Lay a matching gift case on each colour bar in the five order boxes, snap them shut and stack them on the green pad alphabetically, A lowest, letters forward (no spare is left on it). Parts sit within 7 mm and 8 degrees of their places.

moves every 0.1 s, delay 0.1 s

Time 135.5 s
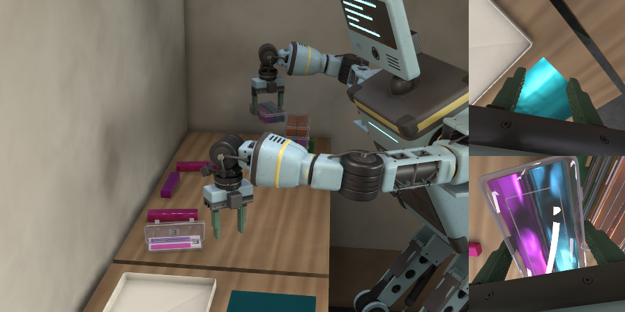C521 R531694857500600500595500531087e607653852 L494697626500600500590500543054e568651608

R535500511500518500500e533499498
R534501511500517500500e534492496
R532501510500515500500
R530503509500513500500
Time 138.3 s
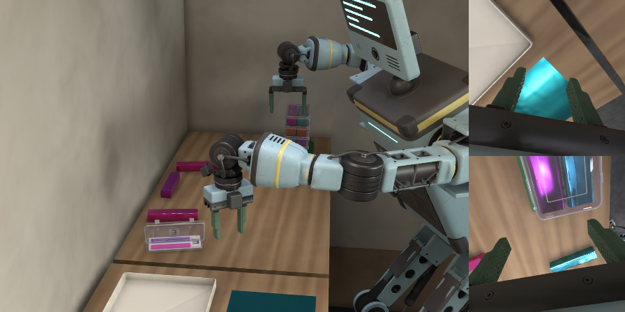C521 R546691841500600500599500487102e623642849 L494697626500600499590500543054e568651608

R495514490
R498507496
hold
R500500500
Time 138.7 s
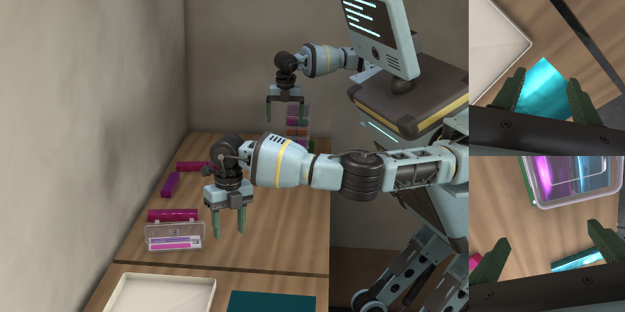C521 R544697837500600500599500487102e620643850 L494697626500600500590500543054e568651608

hold
B501501501
B506505509
B515513524
B524522540
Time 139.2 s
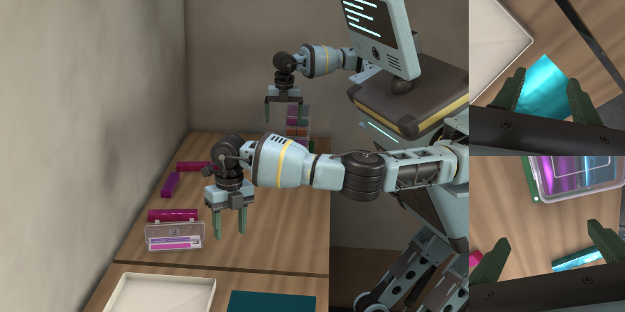C521 R541697835500600500599500489102e618643849 L495696623500600499590501544054e568651607

B530528550
B531529552
L500500500501500500500 B528526546
B521518533
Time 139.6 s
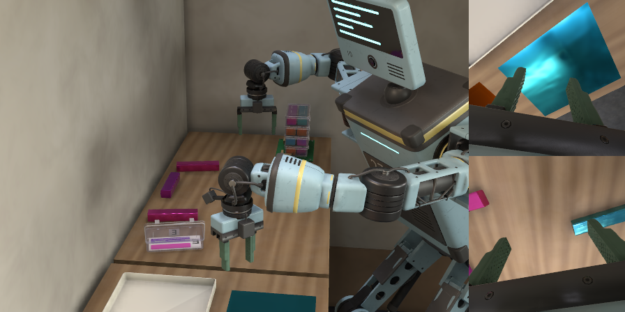C521 R515697803500600500600500504102e592643831 L500697586500600500582500557054e575651584

B511509517
hold
hold
hold
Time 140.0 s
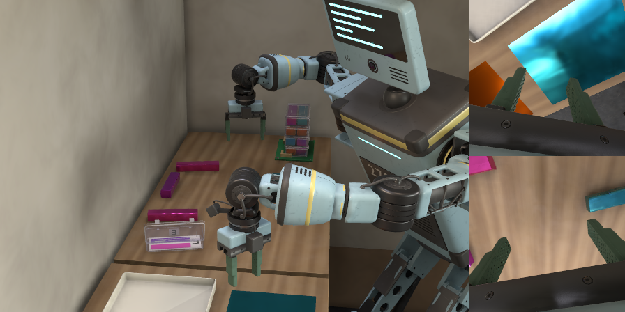C521 R508697793500600500600500508102e580643821 L503697576500600500579500561054e579651574

hold
hold
hold
hold
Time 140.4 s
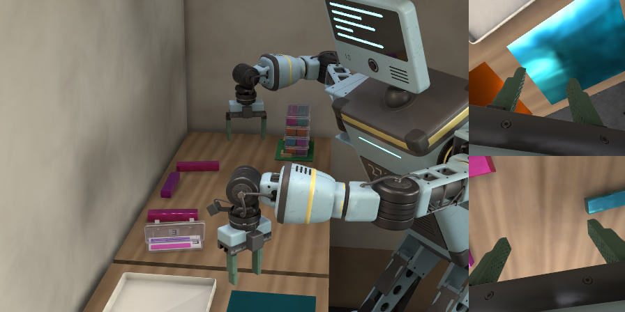C521 R508697793500600500600500508102e580643821 L503697576500600500579500561054e579651574

hold
hold
R496501495500498500500
R491502489500495500500
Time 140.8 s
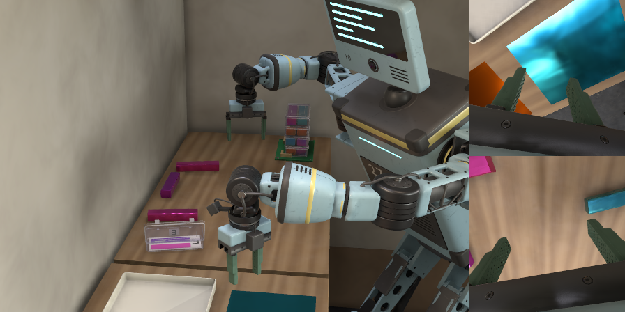C521 R508697793500600500600500509102e580643821 L503697576500600500579500561054e579651574

R485504480500491500500
R479506473500487500460
R475507468500484500460
R474507467500483500463
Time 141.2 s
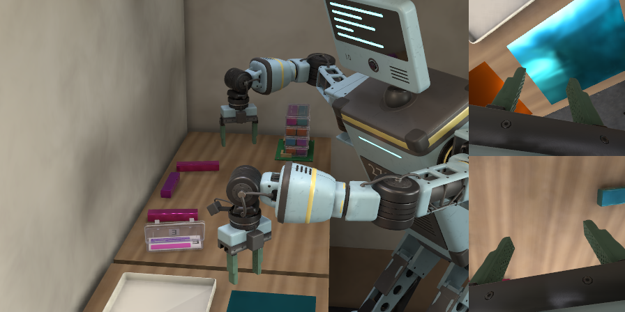C521 R501699783500600500597500524085e571644820 L503697576500600500579500561054e579651574

R475507468500482500500
R476506469500481500500
R477506470500481500500
R477506471500482500500
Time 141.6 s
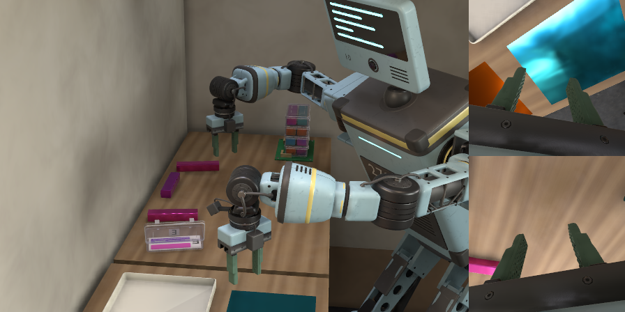C521 R490701770501600500587499550055e554649816 L503697576500600500579500561054e579651574

R478506472500482500500
R478506472500482500500
R478506472500482501500
R479506472499482501500
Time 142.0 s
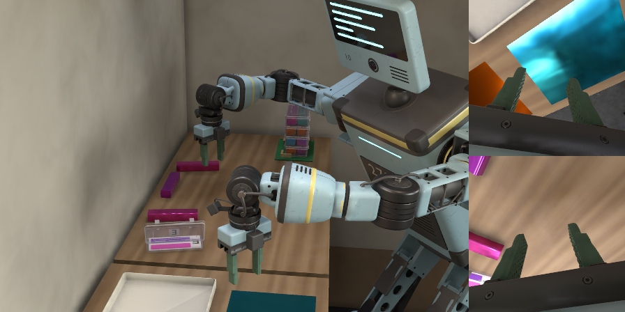C521 R481704759501600500572499569055e540655809 L503697576500600500579500561054e579651574

R478506472499481500500e473508478
R478506472500481500500e474508476
R478506472500482501500
R479509472500482500500
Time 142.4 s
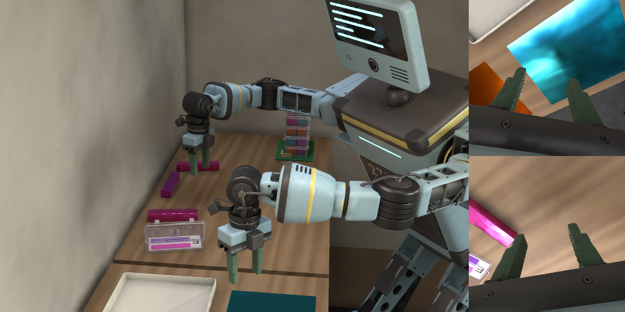C521 R472706747500600500550500586055e528660799 L503697576500600500579500561054e579650574

R477509471500482500500
R476509470500482500500
R476511468500482501500
R476514469500482501500
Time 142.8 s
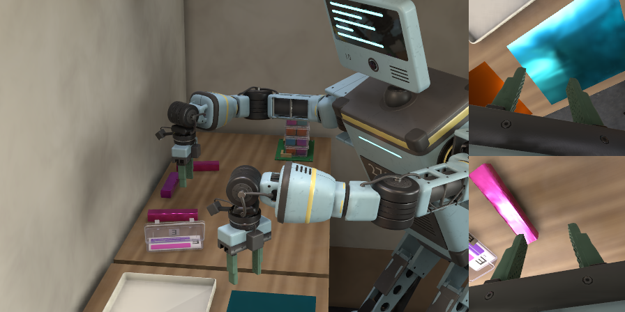C521 R460711733501600500522500598055e518664787 L503697576500600500579500561054e579650574

R479518473500484500500
R483520478500487500500
R488517485500491501500
R493511491499494501500
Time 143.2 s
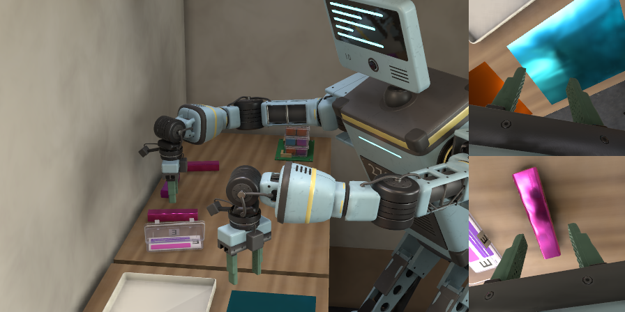C521 R452718722501600500500500600055e510668773 L503697576500600500579500561054e579650574

R497505497
hold
hold
R502505500
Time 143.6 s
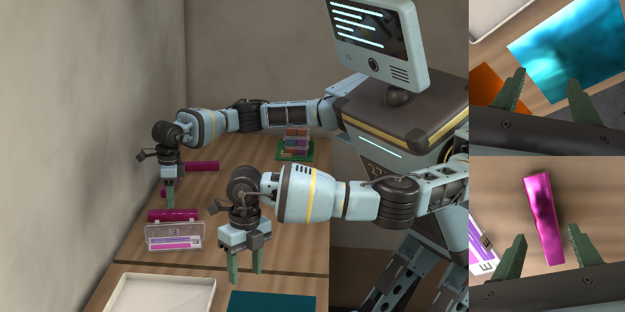C521 R451720720500600500496500600055e509669770 L503697576500600500579500561054e579650574

R504511500
R503516500
R501518500
R500515500
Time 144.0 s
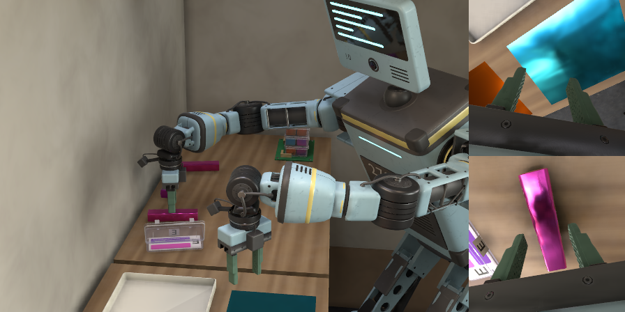C521 R452725720500600500496500600055e510671771 L503697576500600500579500561054e579650574

R500509500
R500504500
hold
hold
